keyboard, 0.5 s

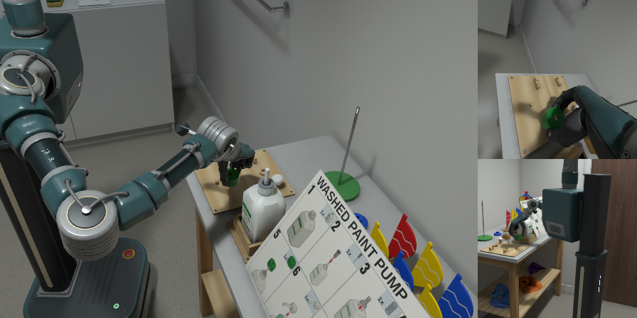R 4 738 825, -1 100 -1, 44 1 90, 39, tips 15 18 124, 24 71 126, 6 71 125, -9 41 58, -21 40 53. Base. Camera 816, 2 64 77, 100 -4 0

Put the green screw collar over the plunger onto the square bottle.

> d15 r97 s25 q20 x15 thumb 0 1 0 index 0 -1 -1 middle 0 -2 -1 ring -1 1 0 little 0 1 -1
